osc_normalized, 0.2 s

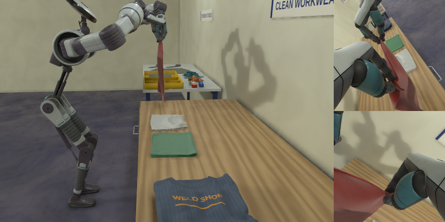R 661 -157 1325, 16 1 -99, 99 2 16, 0, tips 21 46 154, 26 64 155, 7 60 154. L 662 54 1326, 0 -3 -100, -5 100 -3, 0, tips 20 -49 154, 30 -69 155, 6 -66 156. Base. Camera 544 -2194 1417, 7 95 -29, 100 -8 0

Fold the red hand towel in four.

[-0.122, 0.000, -0.034, -0.001, 0.024, -0.012, 0.99, 0.000, 0.000, 0.000, 0.000, 0.000, 0.000, 0.000, 0.000, 0.000, -0.125, 0.000, -0.031, -0.010, -0.006, -0.012, 1.00, 0.000, 0.000, 0.000, 0.000, 0.000, 0.000, 0.000, 0.000, 0.000, 0.000, 0.000, 0.000]
